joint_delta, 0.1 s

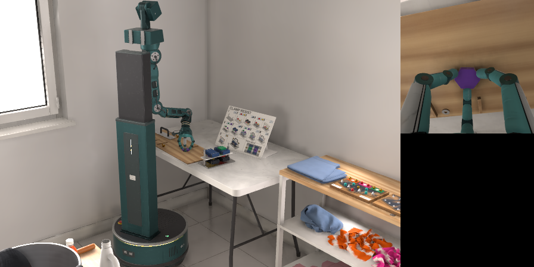R joints 27 -4 82 -32 -103 -53, 246 -150 24, 0 0 -100, 90 43 0, 42, tips 0 -29 152, 26 15 151, -25 14 152. Torso joints 793. Base. Camera -2678 -1930 1288, 82 47 -32, 49 -87 0

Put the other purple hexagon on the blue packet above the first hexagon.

R515499515494494484485t500508498i490494496m511494496 B500500500
